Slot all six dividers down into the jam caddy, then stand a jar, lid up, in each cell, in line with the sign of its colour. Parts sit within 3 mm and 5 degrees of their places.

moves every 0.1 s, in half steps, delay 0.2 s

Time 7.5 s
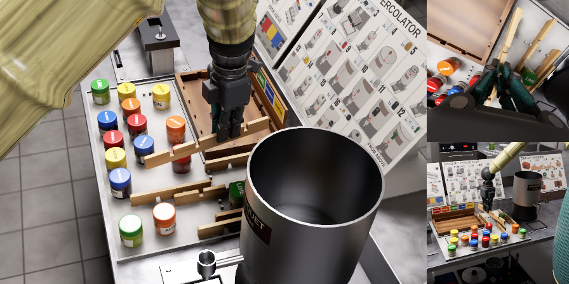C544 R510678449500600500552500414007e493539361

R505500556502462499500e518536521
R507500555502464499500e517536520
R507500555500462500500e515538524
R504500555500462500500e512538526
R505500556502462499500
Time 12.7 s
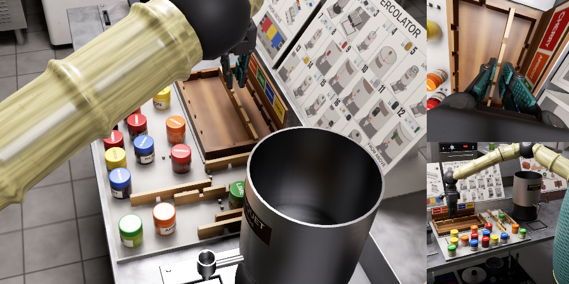C544 R516684498500600500599500516016e499577389

R509500438498538501500
R509498438498538501500
R507498440500538500500
R509498438500538500500e509466458
R507498440498538501500
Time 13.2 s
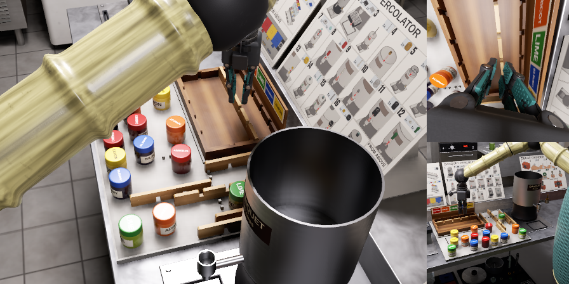C544 R519684480501600501597499476016e502566378

R510500440498538501500
R508500441500538500500
R510498440500538500500
R509498438498538501500e501470462
R507500440498538501500
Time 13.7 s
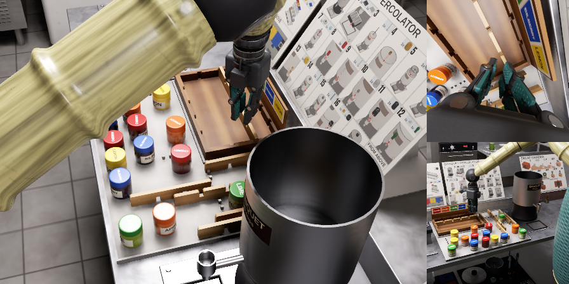C544 R522684465501600500584499446016e502557367

R510500440500538500500
R510498440500538500500
R507498440500538500500
R507502440498538501500e496474468
R508508441498536501500
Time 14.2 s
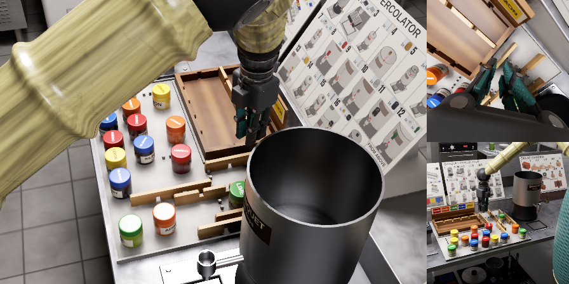C544 R524684447501600500556500417016e501548358

R509514446500534500500
R507522452500530500500
R504528462500524500500
R504530475498516501500
R501526484498510501500
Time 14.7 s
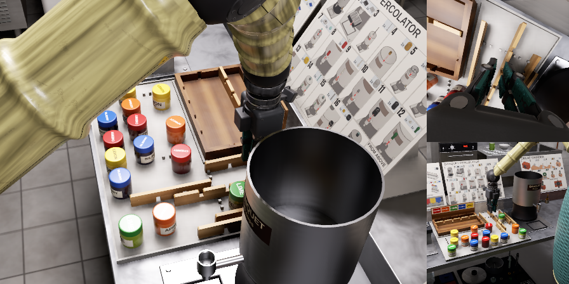C544 R526689433500600500531500405016e500544354

R500520493
R500512497
R500506500
hold
hold
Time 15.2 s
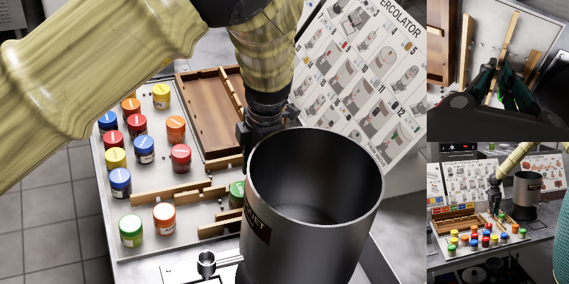C544 R527693432500600500528500404016e501546355

hold
R500508500500502500500e504506499
R500518500e506512505
R500526500e506514511
R500526500e504514512
R500516500e503510508
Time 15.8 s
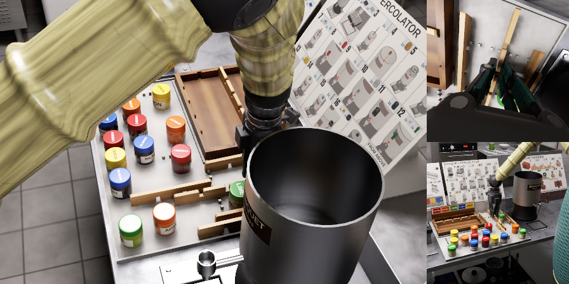C544 R527697432500600500527500404016e502548357

Re501502502
hold
R497500500500500500483
hold
hold
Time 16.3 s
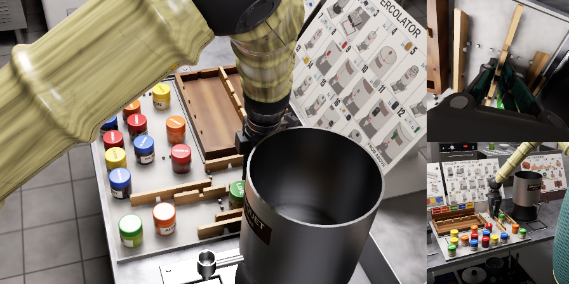C544 R526699432500600500527500404016e502549358

hold
hold
hold
R500484500
R500464500
R498434501500502500500e487464472
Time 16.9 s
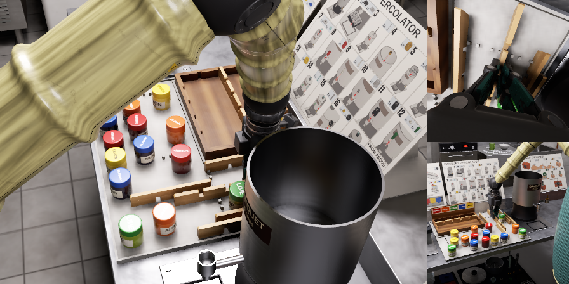C544 R527697432500600500527500404007e502549357

R496414505500504500500e480456467
R494420515500512500500e477460482
R490442527500522500500e474470505
R486468538498530501500e473482530
R484490542498536501500e472492546
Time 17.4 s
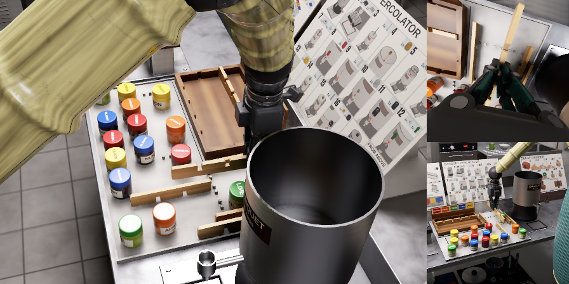C544 R525680435500600501518500402007e496538352

R485498544500538500500e473494550
R484498542502538499500e473496548
R483498543502538499500e472498549
R483500543500538500500e472500549
R483500543500538500500e471500547
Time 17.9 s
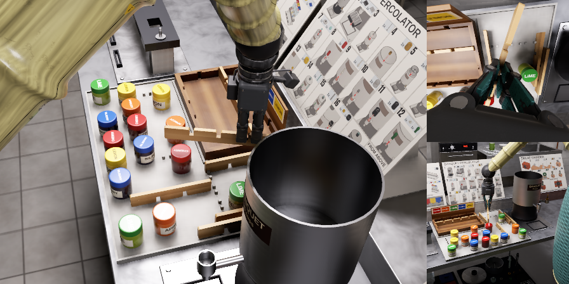C544 R521678447500600500482500402007e489537366

R484500542500538500500e471502547
R483498543500538500500e469502546
R483498543500538500500e469502546
R483500543502538499500e468504544
R483500543502538499500
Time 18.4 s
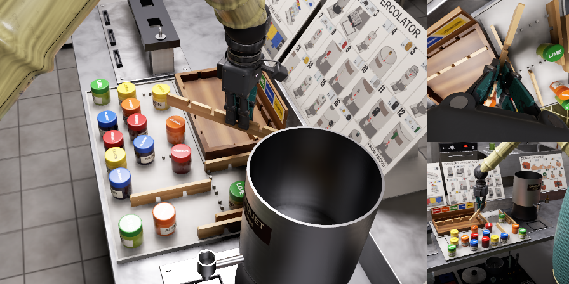C544 R516678460500600500445500417007e480537379

R484498542500538500500
R484498542500538500500
R484500545500538500500
R483500543502538499500
R484502542502536499500
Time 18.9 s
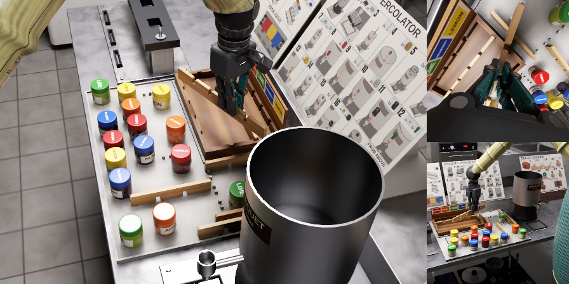C544 R512678470500600499421500439007e471539391

R485504539500536500500
R487514535501532502500e483520533
R489522531502526499500e489522528
R493532520502518499500e494524525
R494536512500512500500
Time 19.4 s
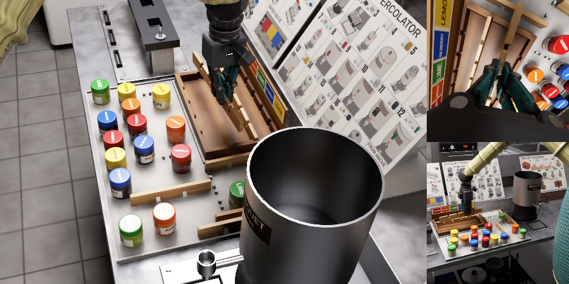C544 R508681481500600500406500466007e464544401

R498532507
R500526503500502500500
R498518501
R498508501
hold
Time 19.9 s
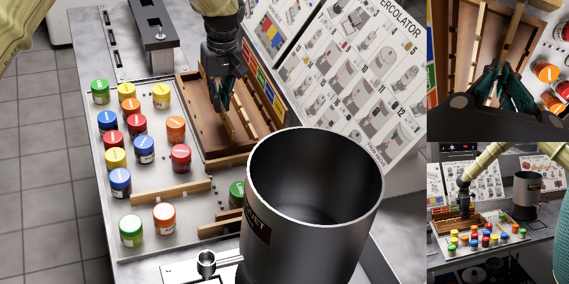C544 R507690483500600500404500472007e464549406

R499500498
hold
hold
hold
R500500500499502498500
R500502500496502498500
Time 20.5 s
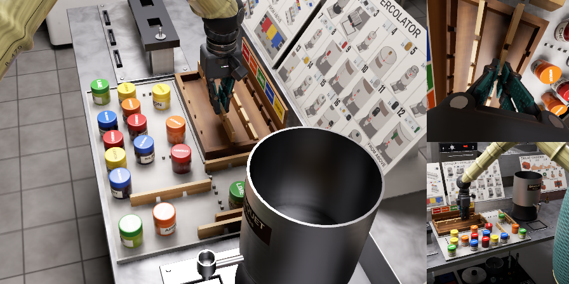C544 R507690483500600500404500472007e464550406

R498506501494500499500
R498510501494500499500
R500510503
R500510503
R498516501503500500500
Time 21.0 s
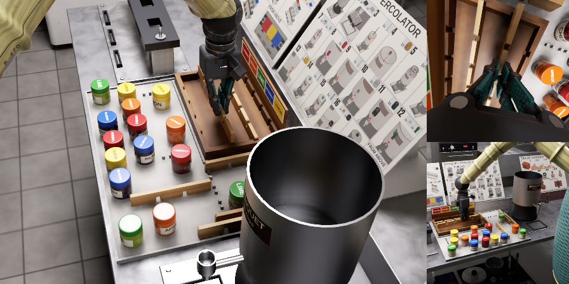C544 R507692483501600496404500473007e462552409

R499520498506500501500
R500522497506500501500
R500520497506502501500
hold
R500502500501500502500
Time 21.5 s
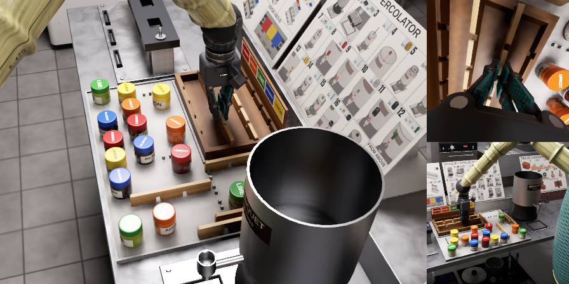C544 R507697483501600500404500473007e464554409

hold
R500500500
R500500500500500500510
R500500500500500500509
hold
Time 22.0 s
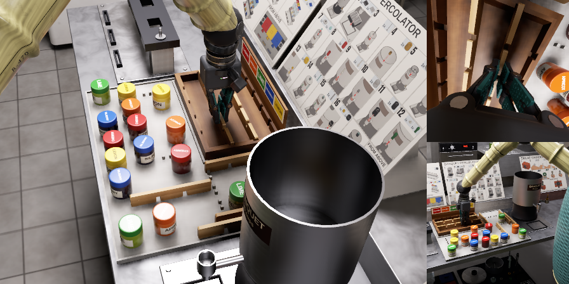C544 R507697483500600500404500473010e465554408

hold
R499498498
R499486498
R500468500
R498444497500498500500e494464479
R494430492500494500500e494454469
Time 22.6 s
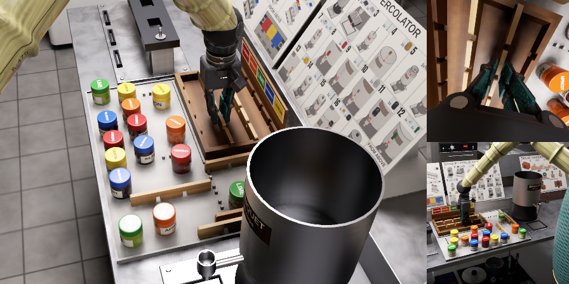C544 R507696483500600500404500473016e464552407

R491444482503484500500
R487464470504476502500
R483484460505470504500
R480496457506466505500
R481500454506464505500
